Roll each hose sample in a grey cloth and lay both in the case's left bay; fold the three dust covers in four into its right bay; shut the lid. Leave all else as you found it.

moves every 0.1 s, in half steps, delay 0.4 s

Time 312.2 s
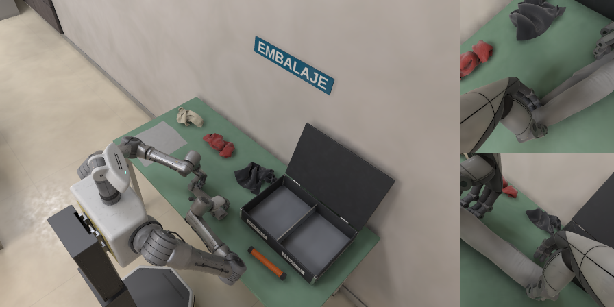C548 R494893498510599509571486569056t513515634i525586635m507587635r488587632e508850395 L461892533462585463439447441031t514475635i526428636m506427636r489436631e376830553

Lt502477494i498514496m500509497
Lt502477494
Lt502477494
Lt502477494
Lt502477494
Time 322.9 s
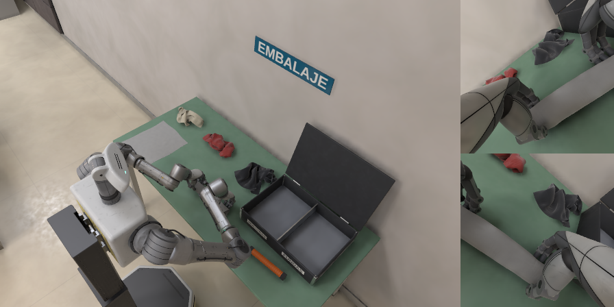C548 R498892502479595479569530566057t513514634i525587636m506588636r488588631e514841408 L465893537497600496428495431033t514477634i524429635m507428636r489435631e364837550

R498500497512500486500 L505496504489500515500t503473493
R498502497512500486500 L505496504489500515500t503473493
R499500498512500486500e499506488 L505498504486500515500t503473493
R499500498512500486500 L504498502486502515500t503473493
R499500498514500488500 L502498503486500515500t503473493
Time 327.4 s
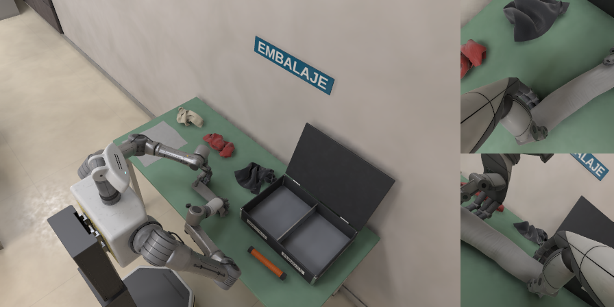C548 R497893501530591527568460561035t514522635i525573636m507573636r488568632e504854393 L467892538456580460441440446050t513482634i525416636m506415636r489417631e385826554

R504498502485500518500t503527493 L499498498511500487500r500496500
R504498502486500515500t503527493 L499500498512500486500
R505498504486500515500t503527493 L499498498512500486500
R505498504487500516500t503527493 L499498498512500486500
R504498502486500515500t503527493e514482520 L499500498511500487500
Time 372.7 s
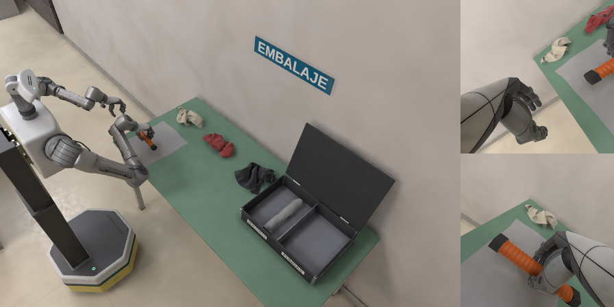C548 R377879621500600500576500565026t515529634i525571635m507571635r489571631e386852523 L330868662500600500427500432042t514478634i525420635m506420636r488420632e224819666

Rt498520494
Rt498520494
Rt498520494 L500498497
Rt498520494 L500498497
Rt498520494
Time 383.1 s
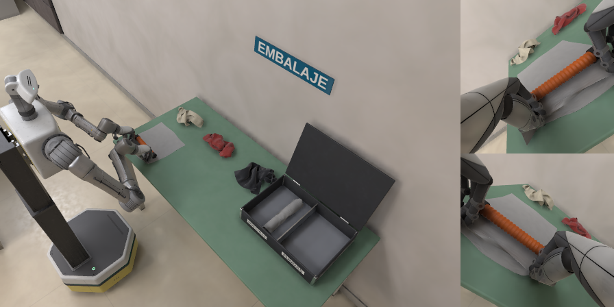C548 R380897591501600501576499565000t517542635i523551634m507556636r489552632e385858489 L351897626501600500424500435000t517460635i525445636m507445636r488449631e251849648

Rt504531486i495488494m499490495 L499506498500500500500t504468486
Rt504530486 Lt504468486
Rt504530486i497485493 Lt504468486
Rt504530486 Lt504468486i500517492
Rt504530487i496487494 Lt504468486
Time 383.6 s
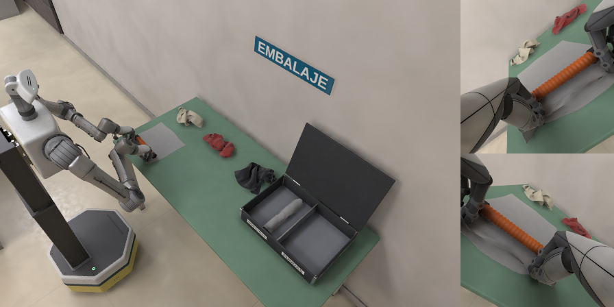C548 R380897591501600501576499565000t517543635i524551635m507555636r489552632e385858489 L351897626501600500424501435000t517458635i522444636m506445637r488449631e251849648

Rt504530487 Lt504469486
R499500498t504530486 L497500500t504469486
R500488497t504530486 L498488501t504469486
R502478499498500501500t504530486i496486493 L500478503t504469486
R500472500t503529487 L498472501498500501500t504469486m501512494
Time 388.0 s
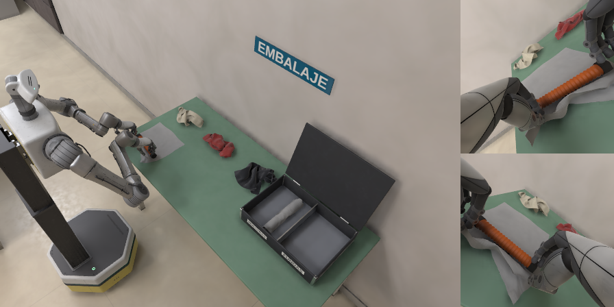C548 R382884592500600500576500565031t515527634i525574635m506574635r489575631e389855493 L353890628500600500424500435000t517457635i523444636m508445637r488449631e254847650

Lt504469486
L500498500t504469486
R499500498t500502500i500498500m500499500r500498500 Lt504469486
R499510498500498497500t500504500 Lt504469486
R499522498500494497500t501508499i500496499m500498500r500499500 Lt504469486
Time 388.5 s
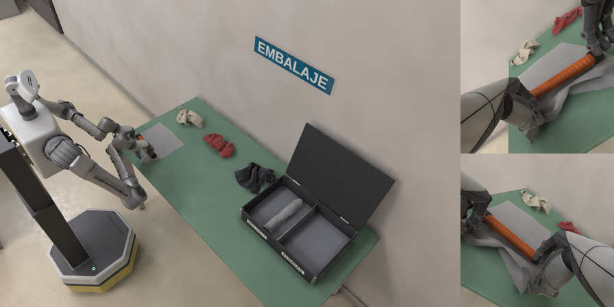C548 R379886590500600500576500565042t514522634i524580636m506580635r489580631e387856491 L351895626500600500424500435000t517457635i523444636m508445637r488449631e252849648

R499528498500492500500t500500499i500499500 Lt504469486
R497530500500492500500t500498500 Lt504469486
R497530500502492499500 Lt504469486
R498532497501492502500e504496488 Lt504469486
R498532497 Lt504469486
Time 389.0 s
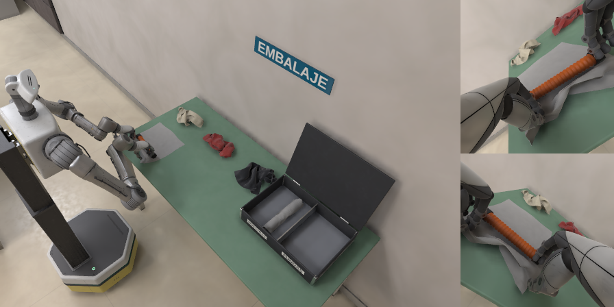C548 R380889590501600500574499567034t515527634i524577635m506578635r489578631e387856490 L351895626500600500424500435000t517457635i523444636m508445637r488449631e252849648

Rm501502502 Lt504469486
Rm501502503 Lt504469486
Lt504469486
Rm501502503 Lt504469486
Rm502501503 Lt504469486
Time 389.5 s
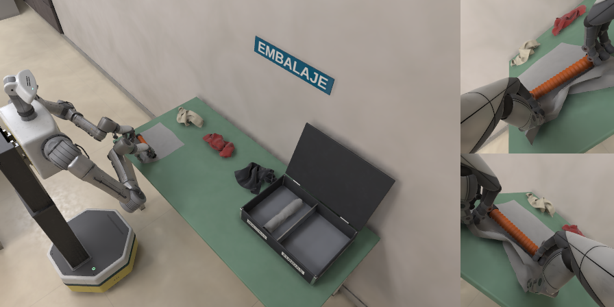C548 R380892590504600504570495571037t514524634i524578636m506576633r489578631e387856487 L351895626500600500424500435000t517457635i523444636m508445637r488449631e252849648

R497520495491498509500 Lt504469486
R499504498m501499501 Lt504469486
R497490500m499499499 Lt504469486
R496498498m499499498 Lt504469486
R498504497 Lt504469486
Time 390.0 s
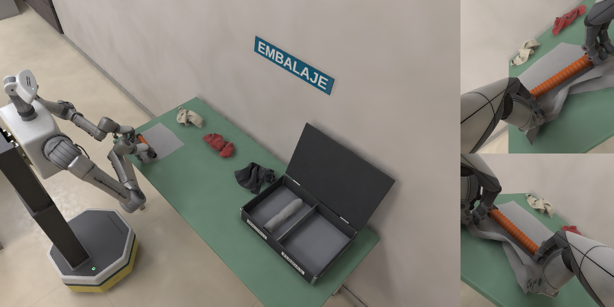C548 R379895590503600502570496571039t514524634i524577636m507579637r489578631e387856487 L351895626500600500424500435000t517457635i523444636m508445637r488449631e252849648

R499506498 Lt504469486
R500506500 Lt504469486
R498506501 Lt504469486
Lt504469486
R498500497 Lt504469486
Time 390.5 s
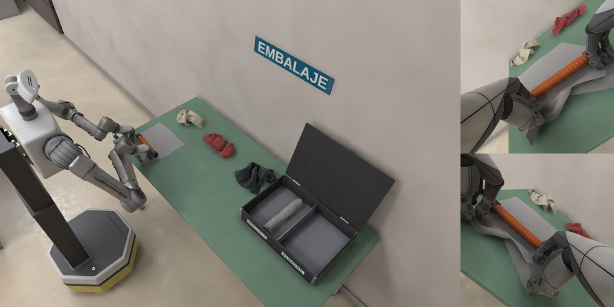C548 R379896590501600500570499572038t514524634i524577636m507578635r489578631e387856487 L351895626500600500424500435000t517457635i523444636m508445637r488449631e252849648

Lt504469486
Lt504469486
Lt504469486
R500500500t500502500i500497500m500498500r500498500 Lt504469486
R500502500t501505500i500494500m500495500r500495500 Lt504469486
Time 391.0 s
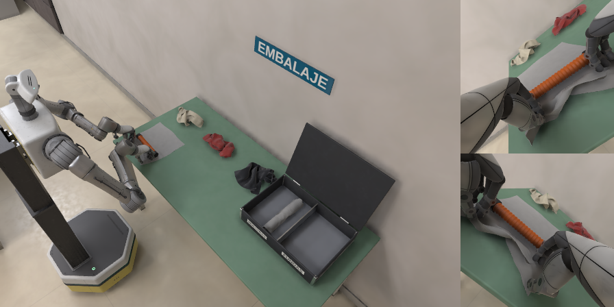C548 R379897590501600500570499572038t514524634i524577636m507578635r489578631e387856487 L351895626500600500424500435000t517457635i523444636m508445637r488449631e252849648

R499504498 Lt504469486
R499506498i500494500m500495500r500495500 Lt504469486
R499508498t501504500i500494500m500495500r500495500 Lt504469486
R499506498i500494500m500495500r500495500 Lt504469486
Rt501505500i500494500m500495500r500495500 Lt504469486
Rt501505500i500494500m500495500r500495500 Lt504469486
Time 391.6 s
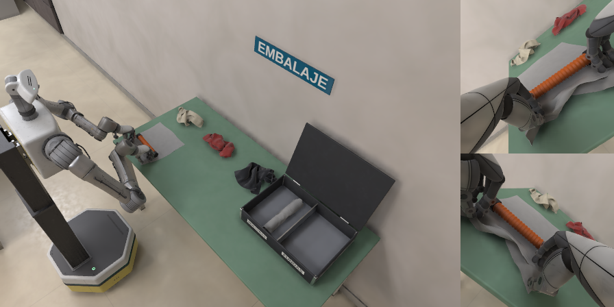C548 R379897590501600500570499572029t515527634i524572636m507573635r489573631e387856487 L351895626500600500424500435000t517457635i523444636m508445637r488449631e252849648

Rt501505500i500494500m500495500r500495500 Lt504469486
Rt501505500i500493499m500495500r500495500 Lt504469486
Rt501505500i500493499m500495500r500495500 Lt504469486
Rt501505500i500494500m500495500r500495500 Lt504469486
Rt501505500i500495500m500495500r500495500 Lt504469486
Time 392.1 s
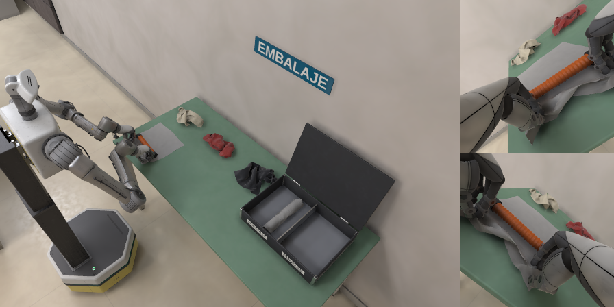C548 R380897590501600501570499572016t515532634i525563636m507565635r489566631e387856487 L351895626500600500424500435000t517457635i523444636m508445637r488449631e252849648

Rt501506500i500495500m500495500r500495500 Lt504469486
R499504498t501505500i500495499m500495500r500494500 Lt504469486
Rt501506500i500496499m500495500r500494500 Lt504469486
R499506498t501507500m500495500r500495500 Lt504469486
Rt501509497i499495498m500497498 Lt504469486
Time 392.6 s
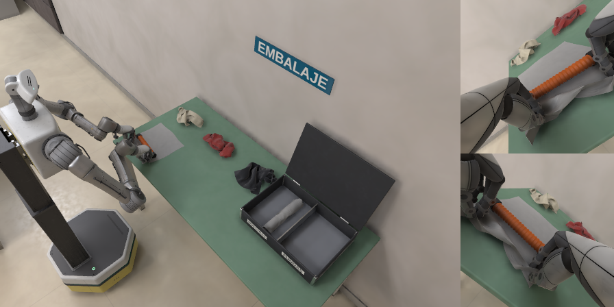C548 R379897590501600500570499572003t516537635i525555636m507557635r489558632e387856487 L351895626500600500424500435000t517457635i523444636m508445637r488449631e252849648

Rt503522492i497489495m499493496 Lt504469486
R499506498t504532486i495483492m499490494 Lt504469486
Rt504533486i495483492m499488495 Lt504469486
Rt504533486 Lt504469486
Rt504533486 Lt504469486
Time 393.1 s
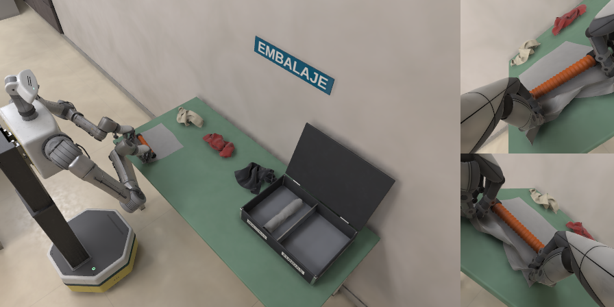C548 R379897590501600500570499572000t516538635i526553635m507555636r489552632e387856487 L351895626500600500424500435000t517457635i523444636m508445637r488449631e252849648

Rt504533486i496482492 Lt504469486
Rt504533486 Lt504469486
Rt504533486 Lt504469486
Rt504534486 Lt504469486
Rt504534486i494485493 Lt504469486
R500498497t504534486 Lt504469486
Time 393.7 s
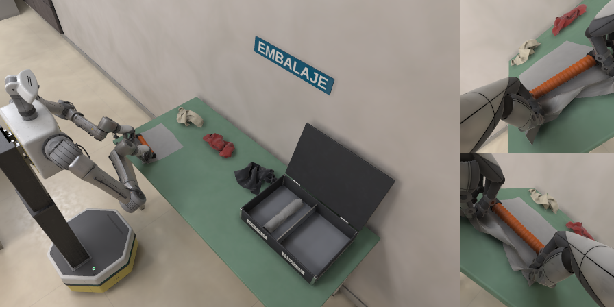C548 R380897590501600500570499572000t516538635i525552635m509554636r489552632e387856487 L351895626500600500424500435000t517457635i523444636m508445637r488449631e252849648

R501494494t504534486 Lt504469486
R504490492t504534486 Lt504469486
R504482492t504534486 Lt504469486
R503482493t504534485 Lt504469486
R501490494t504534485 Lt504469486
Rt504534485 Lt504469486
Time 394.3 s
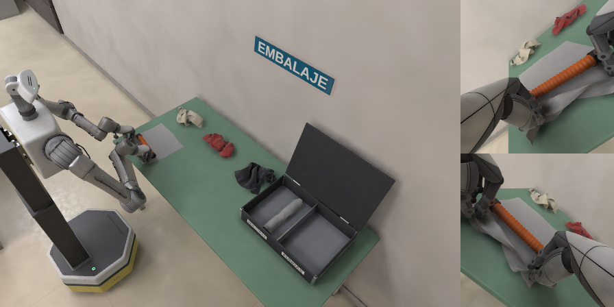C548 R380896590501600500570499572000t516538635i527551635m509555637r489552632e387856487 L351895626500600500424500435000t517457635i523444636m508445637r488449631e252849648

Rt504534485 Lt504469486
Rt504534485 Lt504469486
R500496500t504534485 L499494498t504469486
R502488499500502500500t504534485 L500486500t504469486
R505482497501504502500t504534485 L501478502t504469486
R506480498500506503500t504534485 L504474502t504469486
R507480500498506501500t504534485 L505474504t504469486
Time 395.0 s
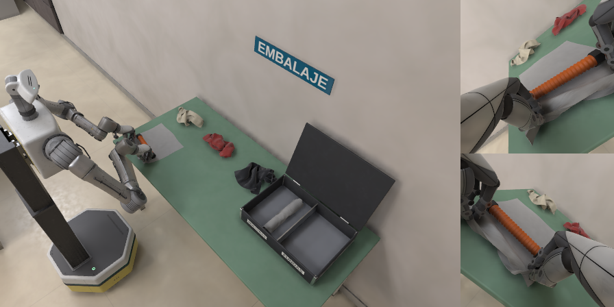C548 R381893589501600500570499572000t516538635i527551635m509555637r489552632e388855486 L351895626500600500424500435000t517457635i523444636m508445637r488449631e252849648

R511480505500506500500t504534485 L510476507t504469486
R511480509500506500500t504534485 L513478511t504469486
R514478510500506500500t504534485 L514478512t504469486
R515480511500506500500t504534485 L515480514t504469486
R520488515499506498500t504534485e512490521 L520488518t504469486
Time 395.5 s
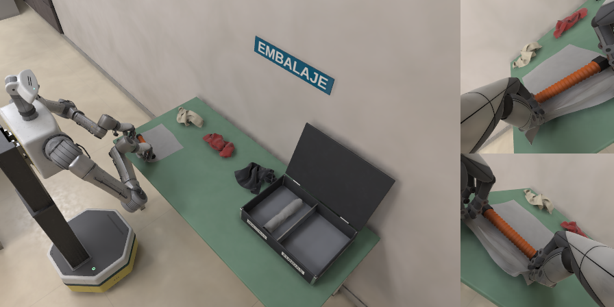C548 R383889589500600500573500569000t516538635i527551635m509555637r489552632e389855488 L353889627500600500424500435000t517457635i523444636m508445637r488449631e254847650

R525494522t504534485e513490522 L522494521500502500500t504469486
R526496523500502500500t504534485e512490521 L523496523500504500500t504469486
R528498522500504500500t504534485e511492519 L524498520t504469486
R528500522t504534485 L524500520502502499500t504469486
R527502520t504534485 L524500520t504469486e519488509
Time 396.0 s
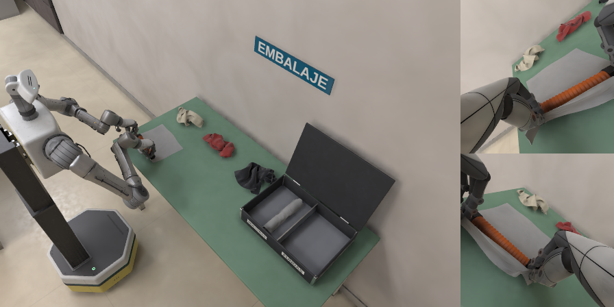C548 R388885593500600500576500564000t516538635i527551635m509555637r489552632e391853493 L358885631500600500424500435000t517457635i523444636m508445637r488449631e258845652

R526502523502500499500t504534485 L523502523t504469486
R521502519t504534485 L520502518t504469486
R511500509t504534485 L510500507t504469486
Rt504534485 Lt504469486
Rt504534485 Lt504469486
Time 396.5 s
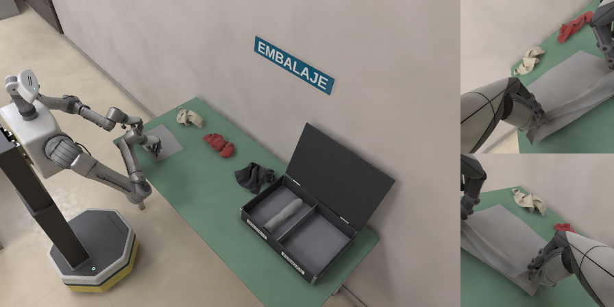C548 R396885599500600500578500563000t516538635i527551635m509555637r489552632e394851498 L365885637500600500422500437000t517457635i523444636m508444637r488449631e262842654

Rt504534485 Lt504469486
Rt504534485 Lt504469486
Rt504534485 Lt504469486
R502502499t504534485 L501502502t504469486
R504504502t504534485 L506504505t504469486
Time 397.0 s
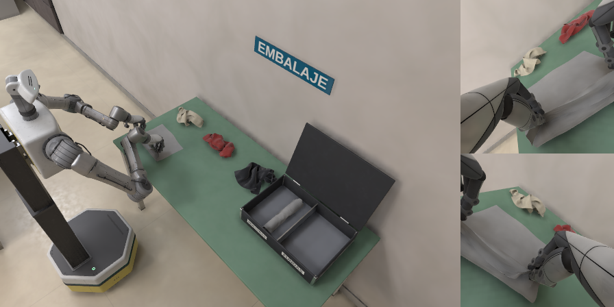C548 R398886601500600500578500563000t516538635i527551635m509555637r489552632e394851499 L367886639500600500422500437000t517457635i523444636m508444637r488449631e263841654

R505506504t504534485 L507504507t504469486
R506506505t504534485 L507506507t504469486
R506504505t503528489i495490496m497492495r500503500 L506504505t503476489i499513494m498508494r500497500
R505500504t501512495i498503499m498501497r500509500 L506498505t500492496i501500498m499498498r500490501
R505498504t500498498i499513500m498511498r500511500 L506496505t499506499i502490500m499488499r500489500
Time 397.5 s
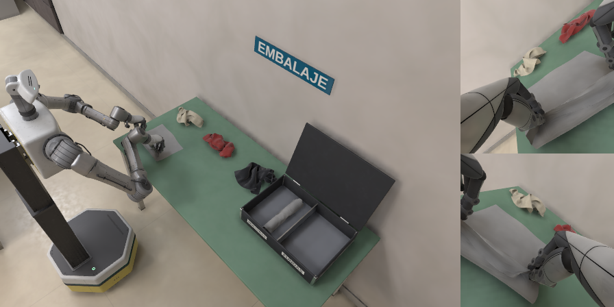C548 R399887602500600500578500563000t516538635i527551635m509555637r489552632e394851499 L368887640500600500422500437000t517457635i523444636m508444637r488449631e264841654

R505496504t500501500i499509501m499504500r500502500 L505496504t500503500i502496500m500497499r500496500
R505494504t500501501i499504500m499501500r500501500 L505494504m500499499r500498500
R507492503t500499501i499503500m499500500r500503500 L507492503t499504501i500499500m500499499r500496500
R507490503t499495500i500505500m500505500r500508500 L508490504t499506500i500494500m500494500r500491500
R505488504t500499500i500501500m500501500r500501500 L505488504t500501500i500499500m500499500r500498500
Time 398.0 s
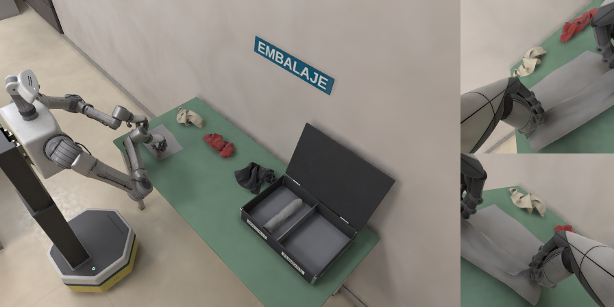C548 R401887604500600500578500563006t517540634i525560635m507562635r489561632e394850500 L370887642500600500422500437006t517459634i525437635m507436636r488439631e265841654

R501484502503502498500t500498500i500502500m500502500r500502500 L501484502502502499500t500502500i500498500m500498500r500498500
R496480498504504495500t499496500i500503500m500504500r500504500 L496480498504502495500t499504500i500497500m500496500r500496500
R492478496505504494500t499492500i500508500m500508500r500509500e503496500 L492478496507502493500t499508500i500492500m500492500r500492500
R490478497507502493500t500499500i500501500m500501500r500501500 L491480494507504493500t500501500i500499500m500499500r500499500
R487486492506500491500t500499500i500501500m500501500r500501500 L489486491506502491500t500501500i500499500m500499500r500499500
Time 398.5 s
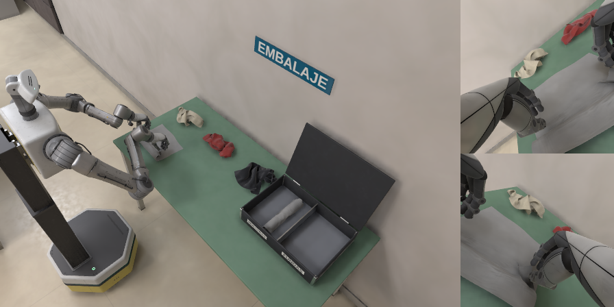C548 R403885605501600501578499563009t516538635i525563635m507563636r489563632e395849501 L372885643500600500422501437011t516463634i525435636m507436635r488435631e267840655

R479494488506500491500t500497500i500502500m500503500r500502500 L482494488506500491500t500503500i500497500m500497500r500497500
R475498486506500491500t499492500i500507500m500508500r500508500 L478496486509500491500t499508500i500492500m500492500r500492500e479508498
R472498485507500490500t498490500i500510500m500510500r500510500 L477498485509500491500t498510500i500490500m500490500r500490500e478508496
R475498486507500490500t498489499i500511500m500511500r500511500 L478498483507500490500t498511500i500489500m500489500r500489500e477510495
R477498485509500491500t498489499i500512500m500511500r500511500 L480498485506500491500t498511500i500489500m500489500r500489500e475512493
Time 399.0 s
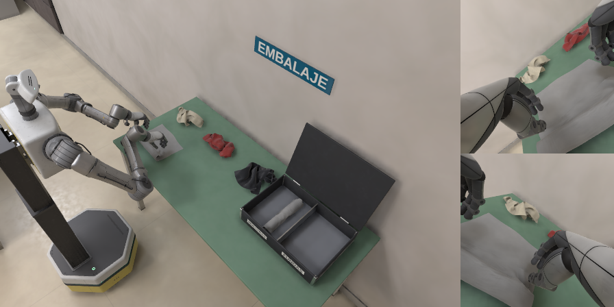C548 R400881603508599506579490561019t516534635i525568635m507568635r489569632e394850499 L370881642508599506421510439021t515468634i525431635m507430635r488430631e262841655

R483498490t498489499i500512500m500511500r500511500 L486498490504500495500t498511500i500489500m500490500r500490500
R492498496500500497500t499491500i500509500m500508500r500509500
R499500498m500505500
R500500500500500500500
Rt500501500i500498500m500499500r500498500 Lt500498500i500502500m500501500r500501500
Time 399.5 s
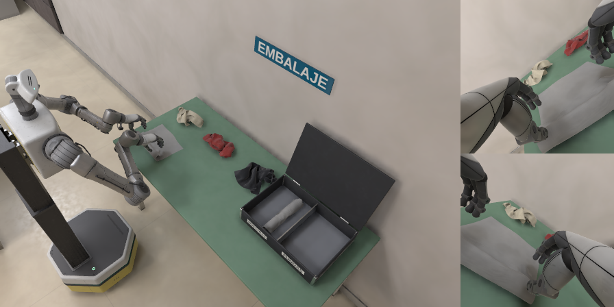C548 R394880600516598513578479560051t513518634i525585635m507585636r489585632e391853495 L365880639516598513423520440054t513484635i525414636m507414635r488413631e256844653

R499508498494500509500i500498500 L497508495493500507500
R498522497485498520500 L494522495485498518500
R499530498481498525500 L494530495482498523500
R499530498480496524500t500501500i500499500m500499500 L495530493480498524500i500501500m500501500r500501500
R500524500482498520500t500503500i500498500 L498524494483498522500t500497499i500502500
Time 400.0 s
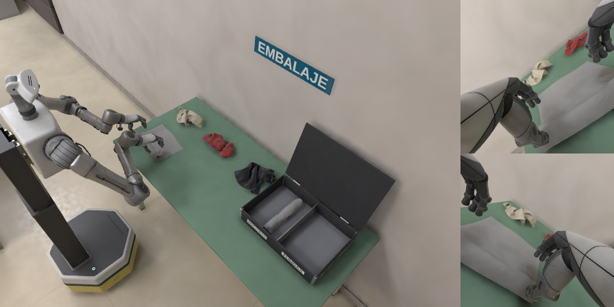C548 R394881600514598511578482560059t512513634i525588635m507588636r489589632e391853495 L365881638514598511422517440059t512487635i525412635m507412635r488411631e257843653

R500520500487500516500t500501500i500499500e510492517 L499518498487500516500t500500499i500501500
R500518500490500514500 L500518500489500513500t500500499
R500518500491500511500 L501518502491500511500t500501500e521490505
R501516502491500511500 L503518500491500511500
R501518502489500513500 L501518502489500513500
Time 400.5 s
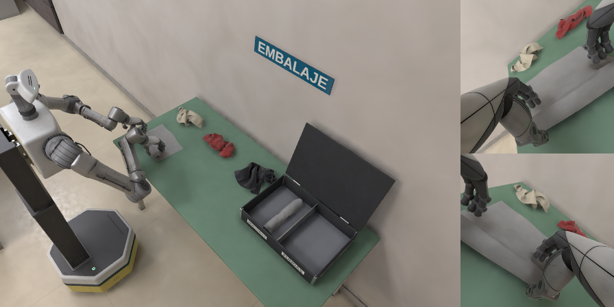C548 R393889600493600494578509562055t513515634i525586635m507587636r489588632e392852500 L363889637494600495422492438055t513484634i525414636m507413635r488412631e262842653

R500512500494500509500 L500510500494500509500
hold
R499498498500500500500 L499498498500500500500
hold
Rt500501500i500499500m500499500r500499500 Lt500499500i500501500m500501500r500501500
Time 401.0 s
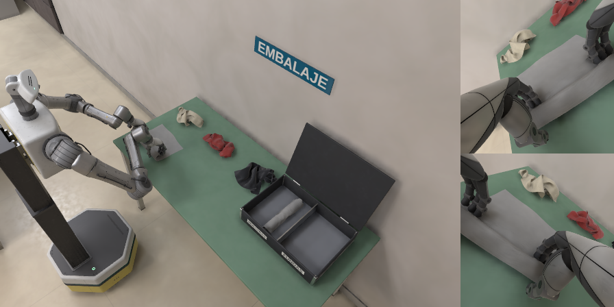C548 R393894600482597486576523561056t513515634i525586635m507587635r489588632e393851503 L363894637483598486424478439056t513485634i525414636m507413635r488412631e266841654

R499498498498500501500t501504500i500496500m500495500r500495500 L498500501498500501500t501495500i500505500m500505500r500505500
R499498498496500505500i500495500 L498500501496500505500
R500498500495500506500t501504500i500495500m500495500r500495499 L500500500493500507500i500505500m500505500r500505500
R500500500495498506500t501505500i500495500m500496500r500495499 L500500500493500507500t501496500i500504500m500505500r500505500
R500500500493498507500t501507500i500493500m500493500r500493500 L500498500494500509500t501493500i500507500m500507500r500507500
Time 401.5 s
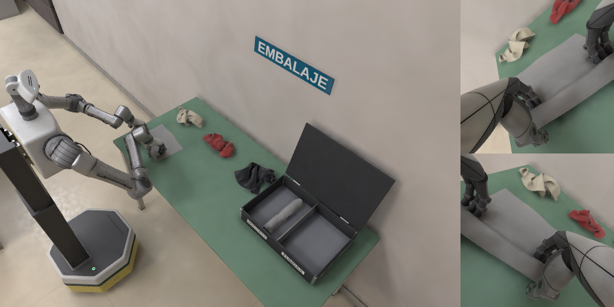C548 R393894600481597485576524561054t513516634i525585635m507586635r489587632e393851503 L363894637482597485424477439053t513484634i525415636m507414635r488413632e267840654

R500498500491500509500t502509500i500491500m500491500r500490500 L500498500493500510500t502490500i500509500m500509500r500510500
R500500500493502510500t502510500i500489500m500489500r500489500 L500500500493500510500t502490500i500511500m500511500r500511500
R500500500493500510500t502510500i500495500m500495500r500495500 L500500500493500510500t502490500i500506500m500505500r500506500
R500498500493500507500t500500499i500494500m500494500r500495500 L500498500495500506500t500501500i500507500m500506500r500505500
Rt501509498i499494498m500496498r500495500 Lt501494499i499506499m499503499r500505500
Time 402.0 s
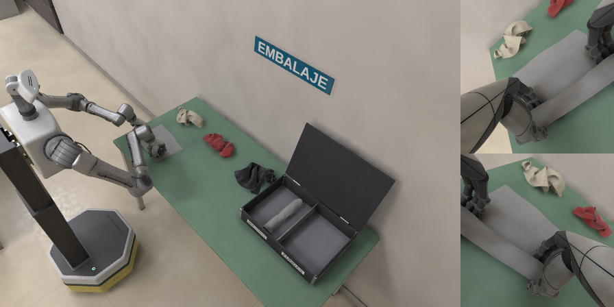C548 R393894600475595479573533560036t514524634i525576635m507576636r489577631e394850507 L363894637474594479426467441035t514476634i525424636m507424635r488424632e270839655

R499498498500500500500t502518496i499489497m500493498r500493500 Lt502484496i499511497m499506498r500506500
Rt503527494i498487496m500492497 Lt503475494i498514496m499507497
Rt503527493i498486496 Lt503472493i498515495m500508497
Rt503527493r500499500 Lt503472493
Rt503527493 Lt503474494i498514496
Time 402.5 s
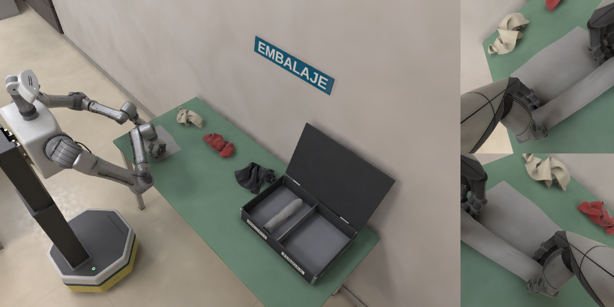C548 R394894600470592475572539558033t514523635i525571635m507572636r489567631e394849509 L363895637470592475428461442033t514478635i525429636m506428636r488434632e272838655

Rt503527493 Lt502479495i498511497m500506498
Rt503527493m499491497 L499498498t502479495i498512497r500501500
R495498496507500490500t503527493 L495498496509498491500t502479495m500507498
R491496491518500477500t503527493 L490496493519498479500t502479495
R486494488524500471500t503527493 L486494488524500471500t502476494i499513496
R486496488525500470500t503527493 L486496488525500470500t503474494i498515496m499508498
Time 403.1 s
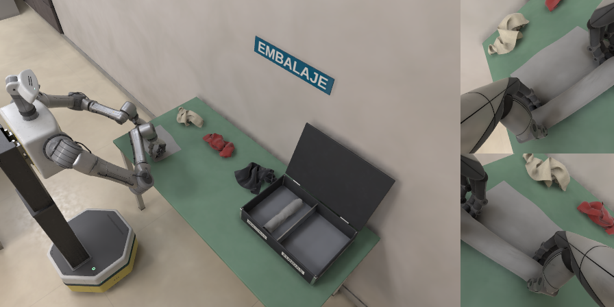C548 R394894600470592475572539558032t514524635i525571636m507572636r489564632e394849509 L363894637470592475428461442032t514477635i525429636m507428636r488436632e272838655

R487498489525500470500t503527493e486514459 L486496490525500470500t503472493i498516495m499509497
R487498489525500470500t503527493 L487498489525500470500t503472493
R487498489524500468500t503527493 L487498489525500470500t503472493m500510497r500501500e457524484
R487500489524500468500t503527493 L487498489524500468500t503472493
R487500489525500470500t503527493 L486500490524500468500t503472493
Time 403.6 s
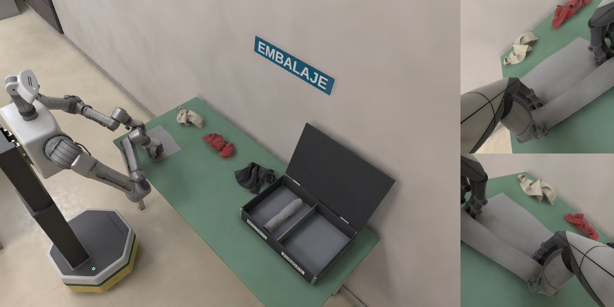C548 R392893598494600495578508563032t514524635i525571636m506572636r489564632e391853498 L362893636494600495423492437032t514477635i525429636m506428636r488437632e261844652

R487500489525500470500t503527493r500499500 L486500490525500470500t503472492
R487500489525500470500t503527493e478514469 L487500489525500470500t503472492i498517495
R487500489524500468500t503527493e480510472 L487500489525502470500t503472492
R489502491522500469500t503527493 L489502491524502468500t503472492
R489504491524500471500t503527493 L487504492522500469500t503472493e472516478
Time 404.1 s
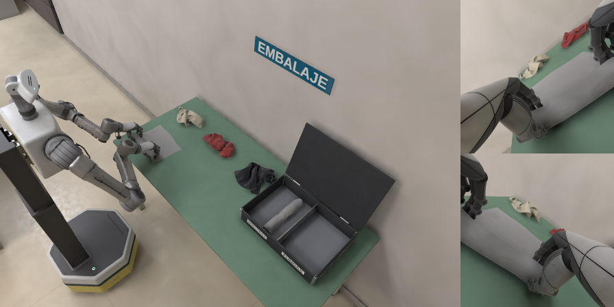C548 R390893597523596518575471560032t514524635i525571636m506572636r489564632e384859487 L360893634522596518426529439032t514477635i525429636m507428636r488437632e249851646

R490504493518498480500t503527493i499485496 L490504493515500480500t503472493
Rt503527493 L497502495507502493500t503472492
Rt503527493 Lt503472492r500501500
Rt503527493m500490497 Lt503472492
Rt503527493 Lt503472493
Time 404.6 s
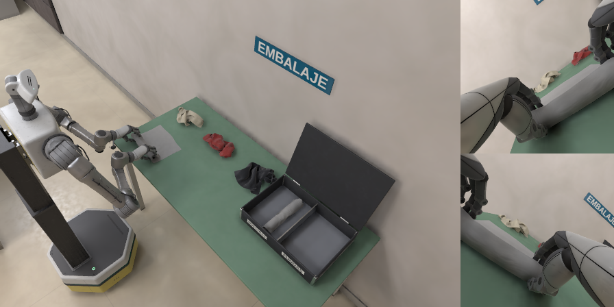C548 R388893595545581537563442551031t514524635i525571636m506572636r489563632e378861481 L358893633545582536437558448032t514476635i526429636m507428636r488437632e241856640

Rt503527493m500490497 Lt503472492
R498498501498500501500t502519495i499491497m500495498r500505500 Lt503472492
R498496501497500502500t500505498i499503499m500504499r500511500 Lt503472492
R498494501497500502500t499496499i499510499m500510499r500517500 Lt503472492
R498494501496500505500t501504500i499501500m500500499r500506500 L499498498t503472492
R501494502489500513500t500501500i500501500m500500499r500504500 Lt503472492
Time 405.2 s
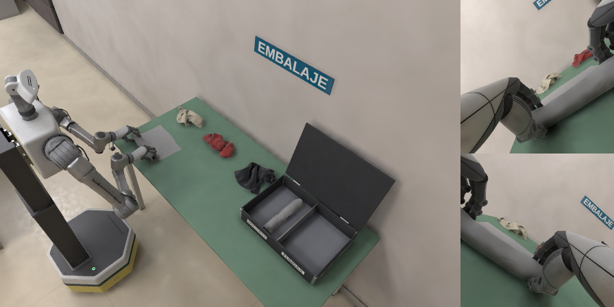C548 R388893596545581537563442551031t514524635i525571636m507572636r489564632e378861481 L358893633545581537437558449032t514476635i526429636m507428637r488438632e241856640

R504496502482500520500t500498500i500502500m500501500r500503500 Lt503472492
R504496502482500523500t499492500i500508500m500507501r500508500e517490517 Lt503472492
R504498502482500523500t498488499i500511500m500510500r500510500 Lt503472492
R504498502480500524500t499492500m500508500 Lt503472492
R501498502480500524500 Lt503472492
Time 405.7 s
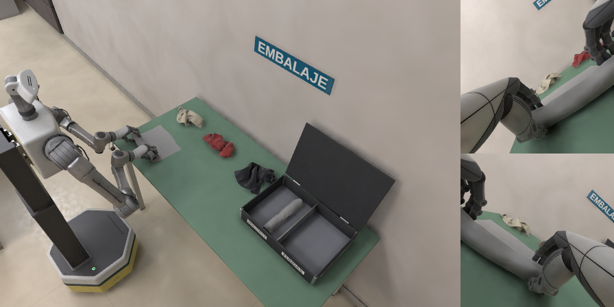C548 R389893596537588529568453556035t514525634i525576635m507576635r489577632e379861483 L358893633545581537437558449032t514476635i526428637m507428637r488438632e241856640

R504498502482500523500i500501500 Lt503472492
R504500502480500524500t500501500e522488528 Lt503472492
R504500502480502524500 Lt503472492
R502500503482502523500 Lt503472492
R502500503482500523500 Lt503472492
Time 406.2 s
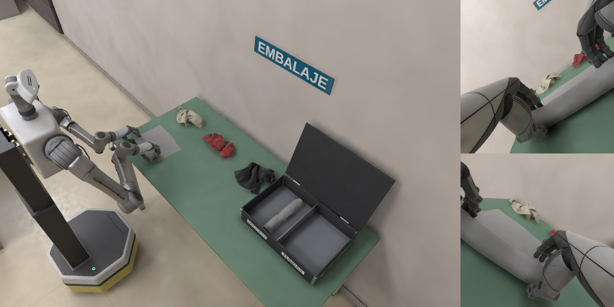C548 R389893596516598513576480562057t513514634i525587635m507587635r489587632e384859489 L358893633545581537437558449032t514476635i526428637m507428637r488438632e241856640

R504500502480500524500e520482532 Lt503472492
R504500502480500524500 Lt503472492
R504502502483500522500 Lt503472492
R501500502490500514500 Lt503472492
Lt503472492
